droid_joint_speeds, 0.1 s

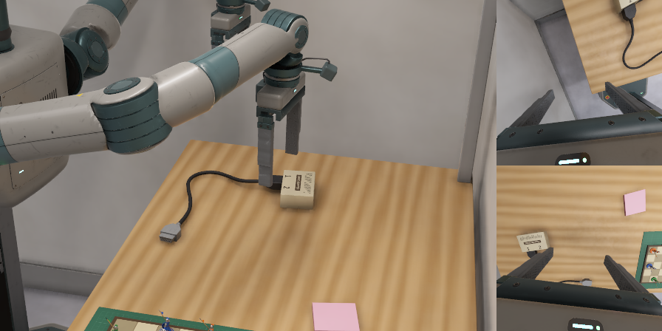R joints 107 2 -87 73 -75 98 -107, 609 92 179, 0 0 -100, 0 -100 0, 128. L joints 25 110 -9 130 115 -91 34, 337 482 162, 0 0 -100, 0 -100 0, 128. Torso joints 562. Camera 1083 -1205 912, -34 81 -47, 92 39 1

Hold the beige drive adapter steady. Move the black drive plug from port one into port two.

[0.00, -0.02, 0.00, -0.03, 0.00, 0.01, -0.01, 0.00, 0.00, 0.00, -0.01, -0.01, 0.01, 0.00, -0.01, 0.00, 0.000]
